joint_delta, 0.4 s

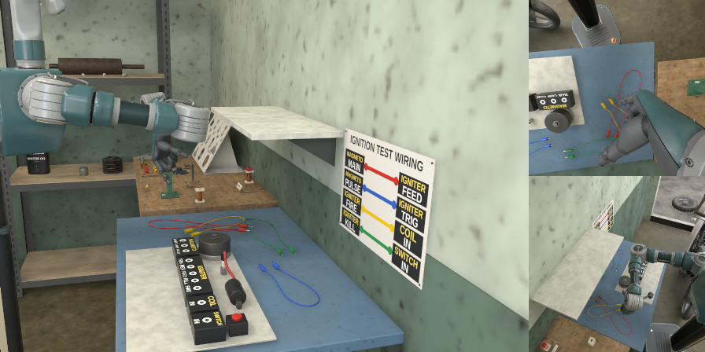R joints 79 21 -86 109 73 -110 -31, 443 -51 214, 34 -75 -57, -27 50 -82, 72, tips 15 -12 123, 15 106 124, 6 44 74, -10 40 66, -21 39 59. Torso joints 755. Base. Camera -232 -1448 584, 57 78 -25, 81 -59 2

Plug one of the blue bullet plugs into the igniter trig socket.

R311604697537350510775499t500500500i500500500m500500500r500500500l500500500 B500500500
